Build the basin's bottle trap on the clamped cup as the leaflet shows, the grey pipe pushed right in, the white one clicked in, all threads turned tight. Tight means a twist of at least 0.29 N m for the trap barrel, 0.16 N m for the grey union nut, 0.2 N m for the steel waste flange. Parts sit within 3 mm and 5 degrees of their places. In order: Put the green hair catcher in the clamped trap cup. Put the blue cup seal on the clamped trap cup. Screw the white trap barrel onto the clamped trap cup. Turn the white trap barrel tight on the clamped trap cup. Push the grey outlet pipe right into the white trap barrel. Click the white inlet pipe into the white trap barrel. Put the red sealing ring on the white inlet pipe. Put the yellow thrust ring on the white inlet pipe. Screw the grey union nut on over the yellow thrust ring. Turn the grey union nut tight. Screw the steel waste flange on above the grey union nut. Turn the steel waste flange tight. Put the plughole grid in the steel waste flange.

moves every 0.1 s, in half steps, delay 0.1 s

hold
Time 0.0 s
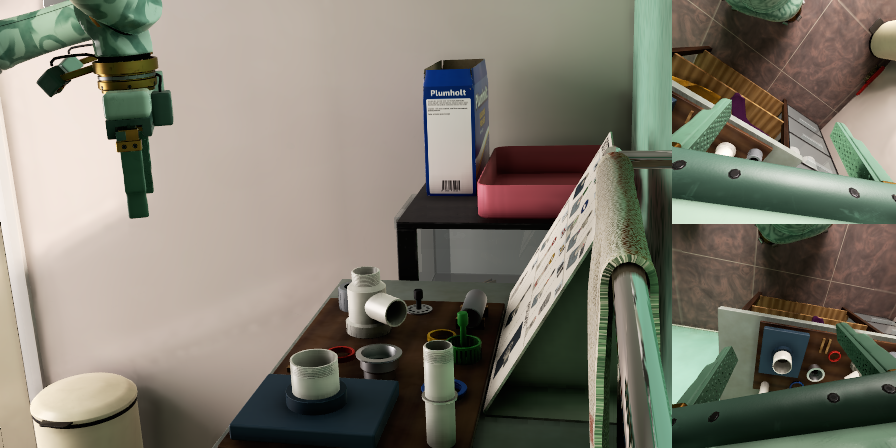C515 R439558503501600499485501599110e419469442 L421560585500600500486500599110e349515582

Le500500508
Le500500520
hold
hold
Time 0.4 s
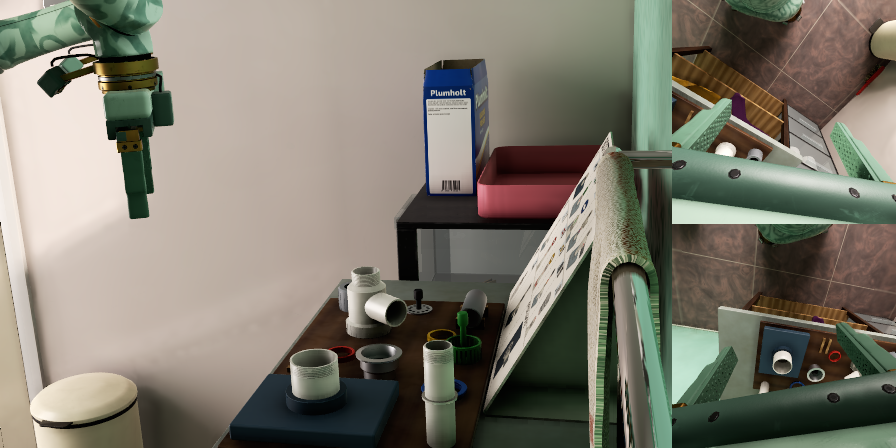C515 R439558503501600499485501599110e419469442 L421560586500600500486500599110e349515585

hold
R498498500
B501502499
B504507497
B508513494
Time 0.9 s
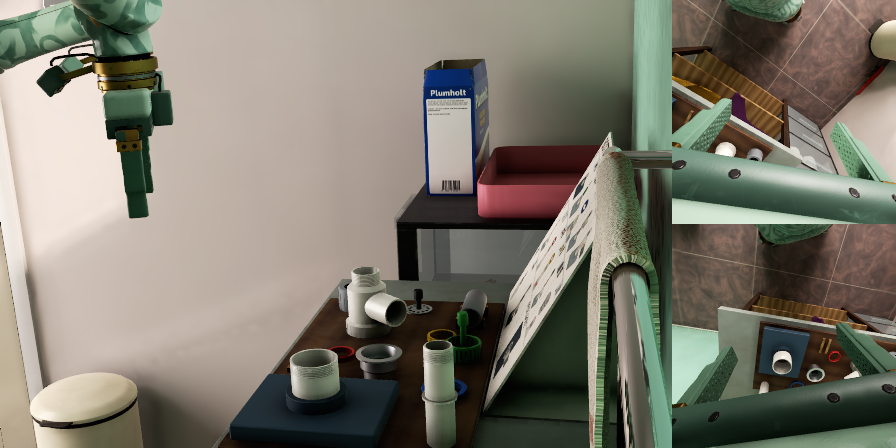C515 R439558503501600500485500599110e419469442 L421560585500600500486500599110e349515585

B512520491
B515527488
B518533485
B522537482
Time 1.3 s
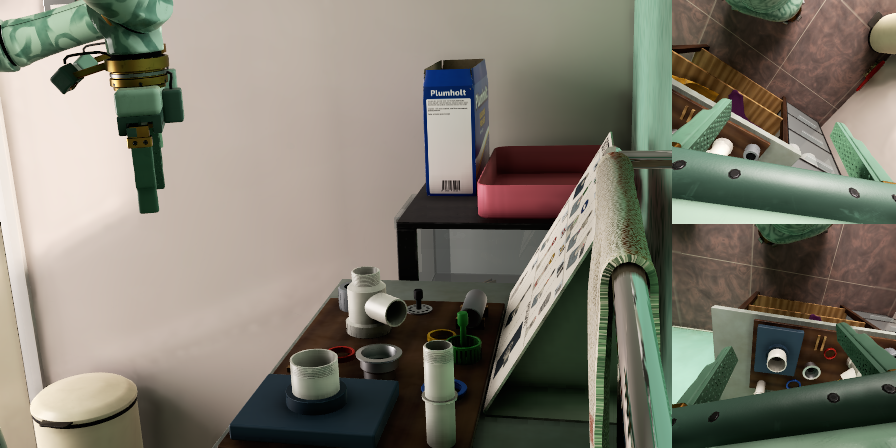C515 R442558510501600500488500599110e421469452 L427560593500600500489500599110e356515597

B525541480
B527546478
B529549477
B530551476
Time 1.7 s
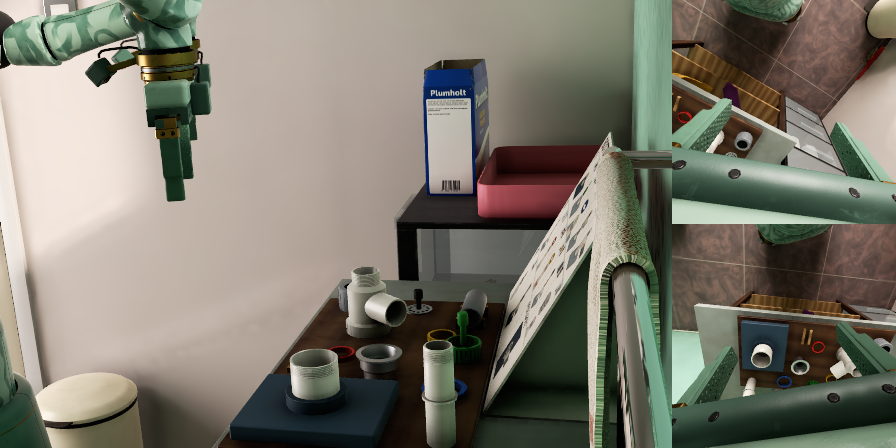C515 R448558521501600500494500600110e424469463 L438560605500600500494500600110e366515611

B531553475
B531553475
B532553475
B530551477
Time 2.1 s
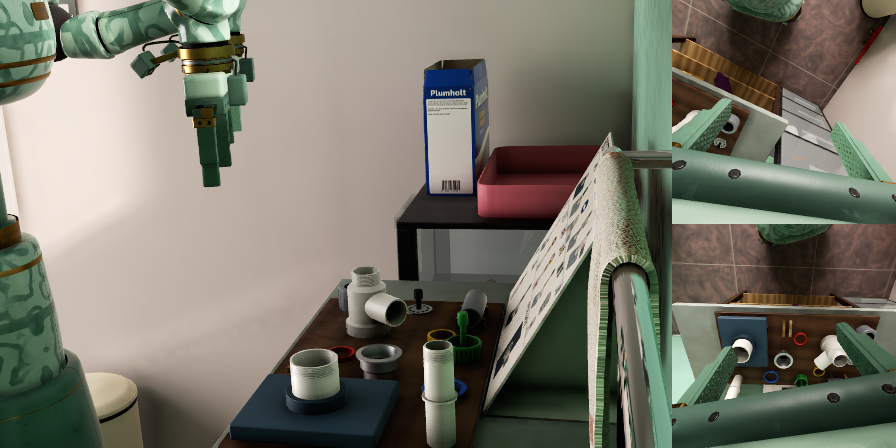C515 R458558538501600499501501600110e429469481 L453560622500600500501500600110e382515632

R500500498 B529549477
B527545479
B525542480
B522538482
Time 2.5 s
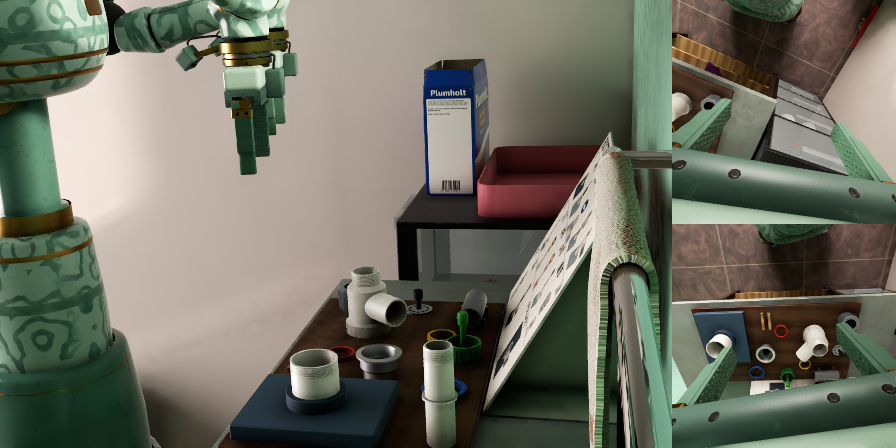C515 R468558552500600499508501600110e436469497 L470561636500600499508501600110e399515651

B519532485
L498498500 B515526488
B512521490
B508514493
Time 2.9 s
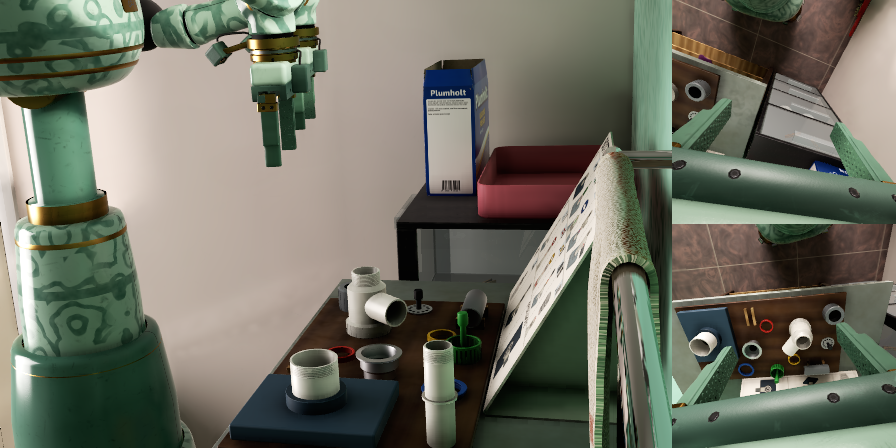C515 R476558561500600499512501599110e441469508 L481561646500600499513501599110e411515664

B504507497
hold
hold
hold
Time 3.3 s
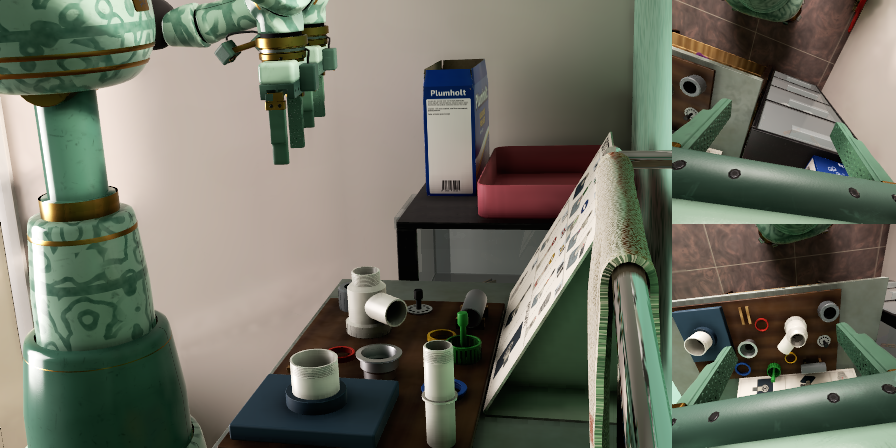C515 R478558563500600499514501599110e442469511 L484560648500600499514501599110e414515667

hold
hold
hold
R498510500e506502501 L498510500e500510500
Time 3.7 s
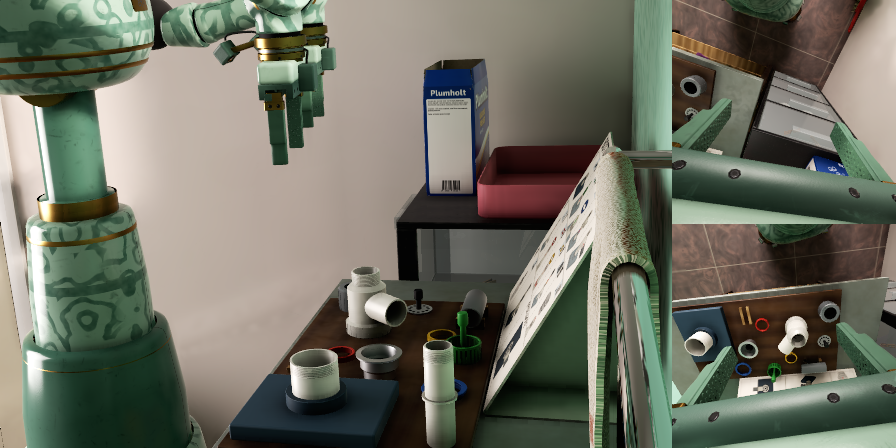C515 R478558563500600499514501599110e442469510 L484560648500600499514501599110e414515667

R498526500e510510503 L498524498e500526500
R500540500e513524505 L500540500e500540500
R502550500e511532507 L502550500e500544504
R500552500e509536507 L500554500e501544506
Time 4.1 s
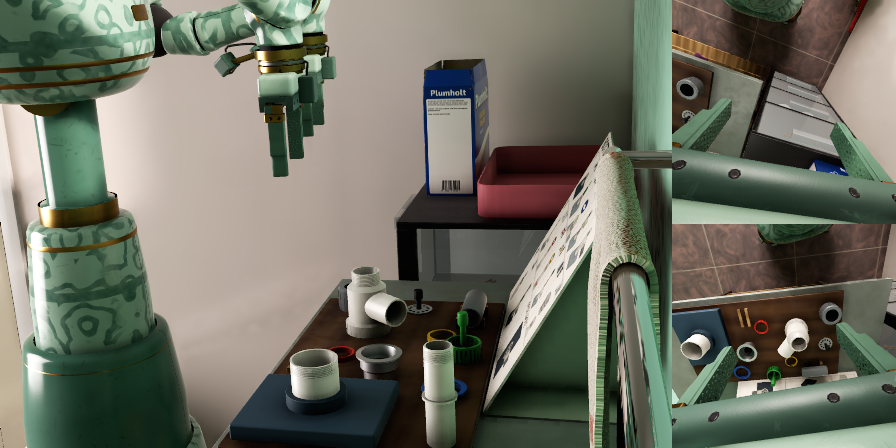C515 R478563563501600499514501599110e444471511 L484565647500600500514500599110e414520667

R498544500e508534503 L498546500e500542502
R498538500e508532501 L498540500e500542498
R498540500e508532501 L498540500e500542498
R500540500e508532503 L500540500e500542500
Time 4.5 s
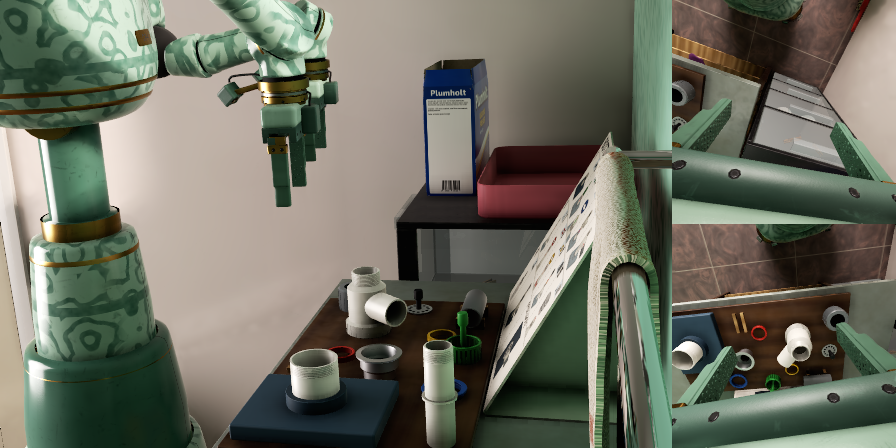C515 R478574563500600499514501599110e445479512 L484576647500600500514500599110e414529668

R500534500e508528501 L500534500e500542498
R500520502e508516499 L500518500e501534492
Re506504499
hold
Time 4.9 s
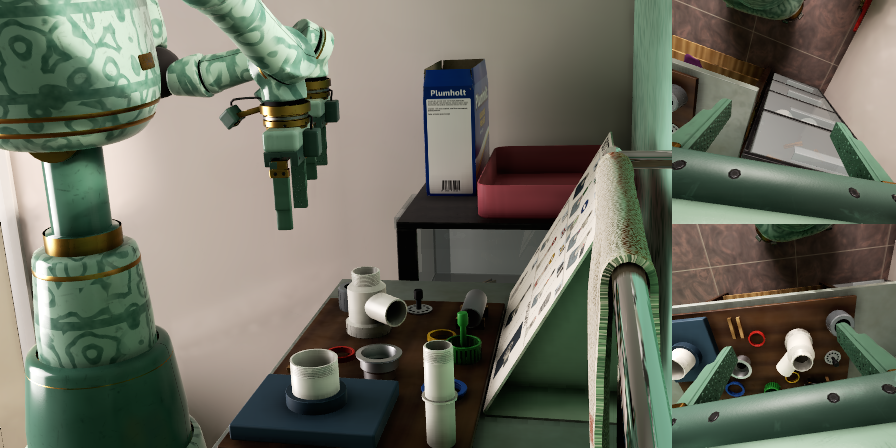C515 R478581563500600499514501599110e447484512 L484583648500600500514500599110e414538667

hold
hold
R500500500
L500500500e506500520
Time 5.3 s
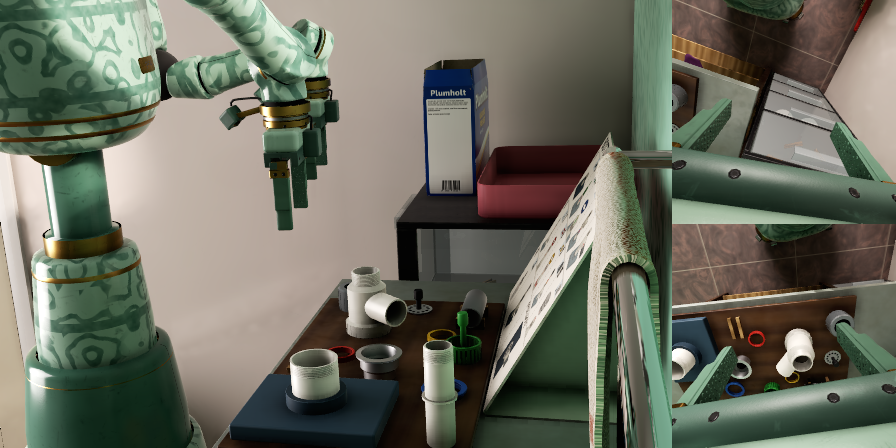C515 R478581563500600499514501599110e448484512 L484583647500600499514501599110e414538667

Le517498555
L500500500e529494580
Le536486589
Le542478586
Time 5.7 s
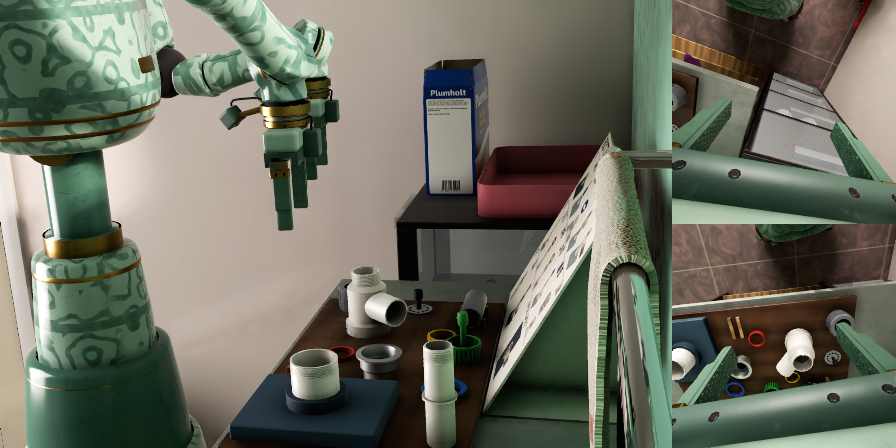C515 R478581563500600499514501599110e448484512 L484583647500600500514500599110e418537676

Le548470584
Le554464579
Le555458571
L500498500e556452561
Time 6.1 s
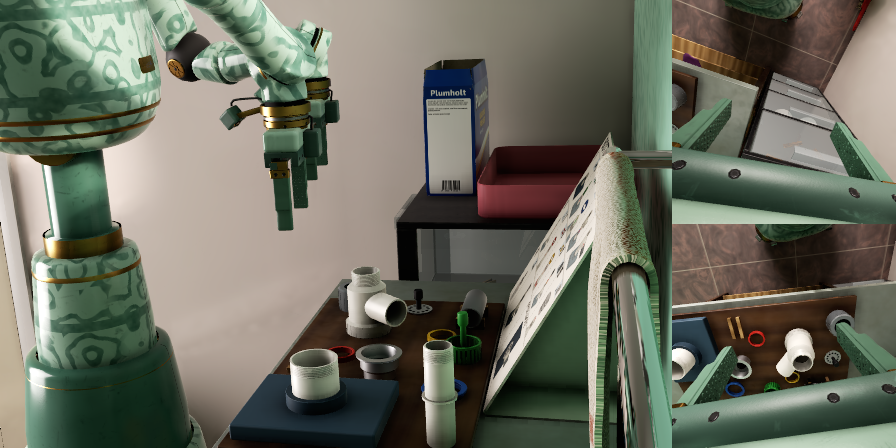C515 R478581563500600499514501599110e448484512 L484583647500600500514500599110e428532693

Le557448553
Le556446545
Le556444539
Le555442529
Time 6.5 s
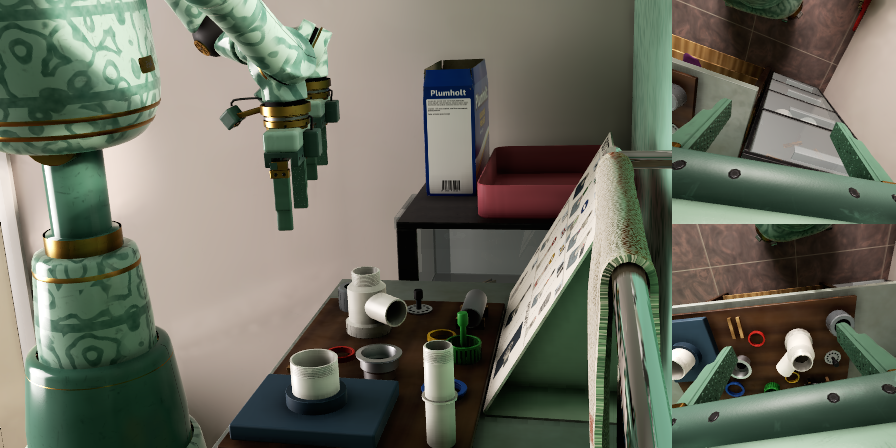C515 R478581563500600499514501599110e448484512 L484583647500600500514500599110e439521705

Le542452520
hold
L498500498
hold
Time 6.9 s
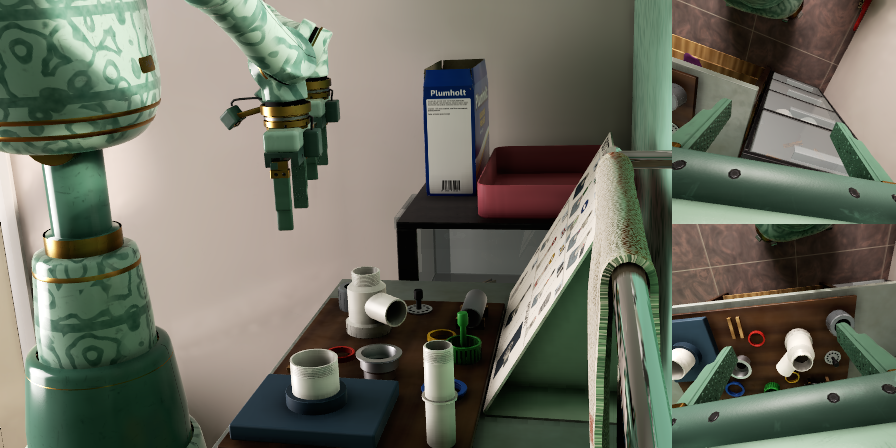C515 R478581563500600499514501599110e448484512 L484583648500600500514500599110e448512709

hold
hold
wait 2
Re502502496 L500498500e503502506
R500498500e501504494 Le505506508
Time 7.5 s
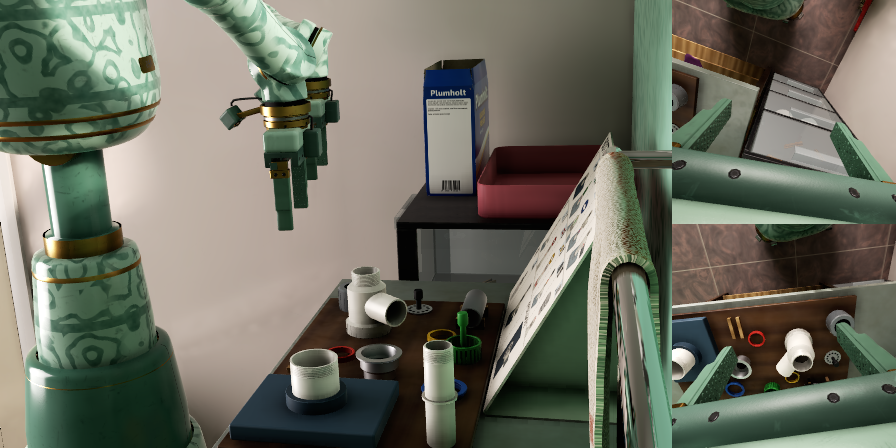C515 R478581563500600499514501599110e448484512 L484583647500600500514500599110e448512709

Re501504494 Le505510508
Re501504494 Le505510506
Re501506492 Le505512508
Re501508492 L498498500e507516507
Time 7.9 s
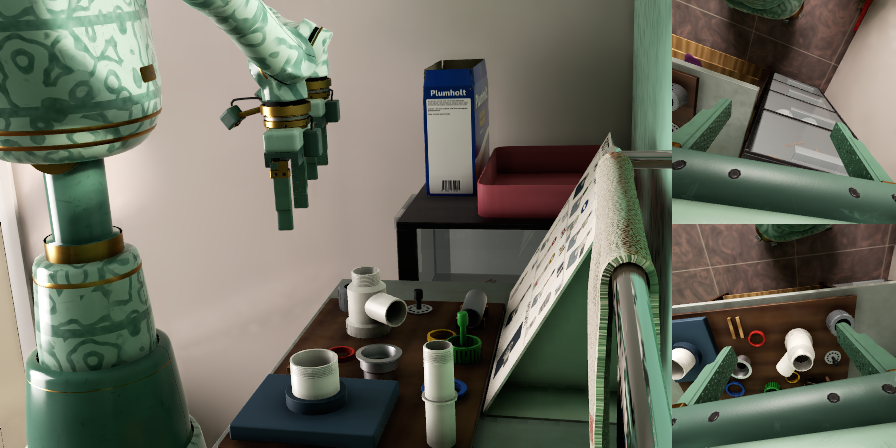C515 R478581563500600499514501599110e448485511 L484583647500600500514500599110e449514710

R500498500e503510490 Le507518509
Re501510490 Le509518509
Re503512490 Le509520509
Re503512490 L500498500e511522509
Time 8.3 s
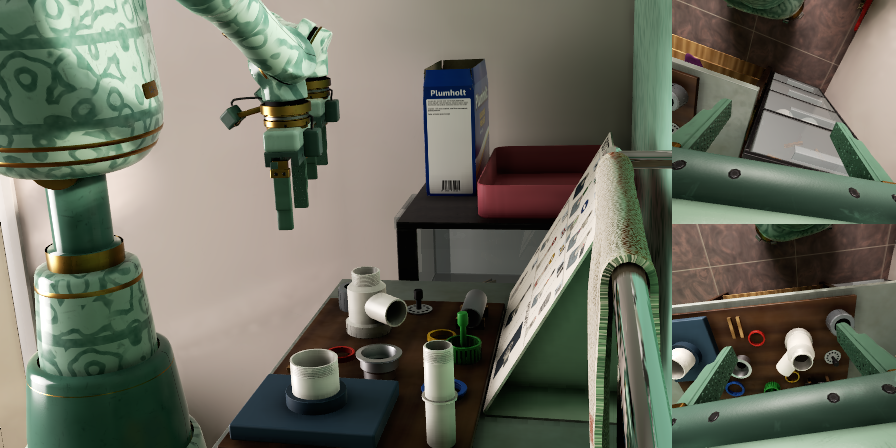C515 R478580563501600499514501599110e448487509 L484583647500600500514500599110e450518712

Re503514490 Le513522509
R500498500e501514488 Le513522509
Re501516488 Le513522509
R500498500e503516490 Le513522509
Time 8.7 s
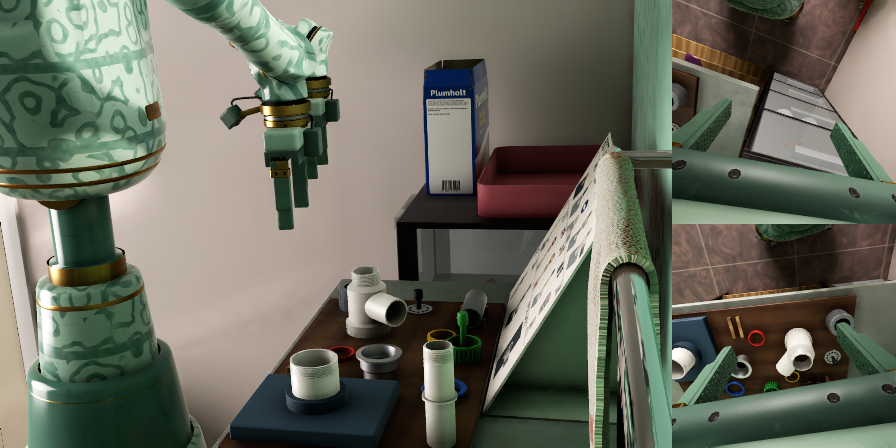C515 R478580563501600499514501599110e449490507 L484583648500600500514500599110e453522713

Re503516490 Le515522507
Re503516490 Le515522507
Re503516490 Le517520506
Re503516490 Le517520506
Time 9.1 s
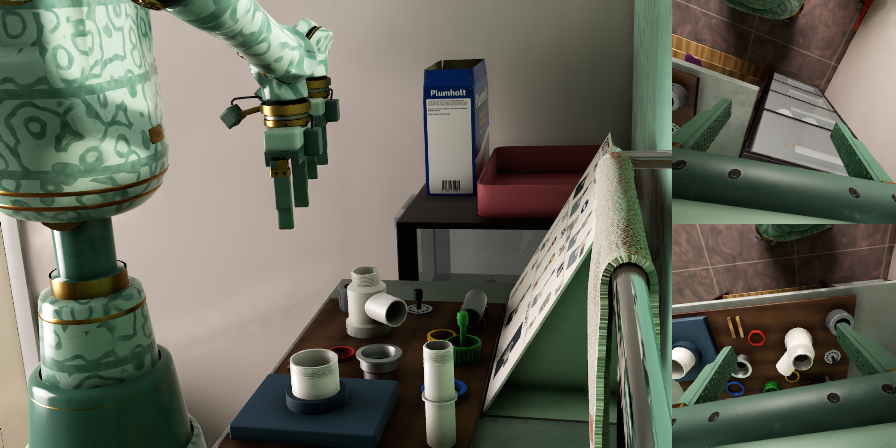C515 R478580563501600499514501599110e449494505 L484583648500600500514500599110e456527715

Re503516492 L500500500500500500500e517520506
Re501518492 Le517520506
Re501518492 Le518518504
Re501518492 Le518518504
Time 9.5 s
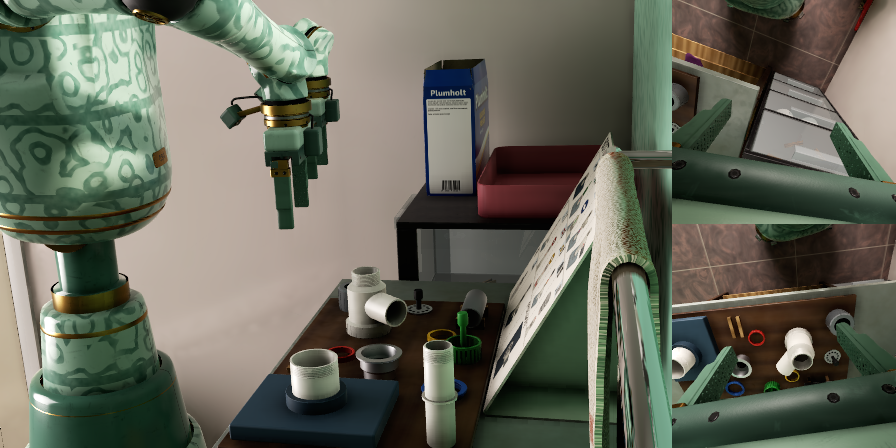C515 R478580563500600499514501599110e450497503 L484583648500600499514500599110e459532716

Re503518492 Le518518504
R500500500e503520492 Le518518504
Re501518492 Le518516502
Re501516494 Le518514502
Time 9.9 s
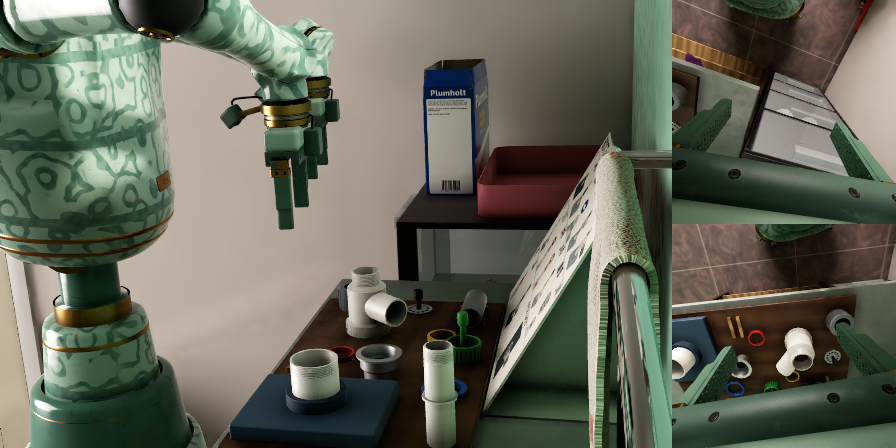C515 R478580563500600499514501599110e450501501 L484583648500600499514501599110e463535717

Re503518494 L498500498e518514502
Re503518494 Le518514502
Re503518494 Le518514502
R500500500e503520494 Le518514502
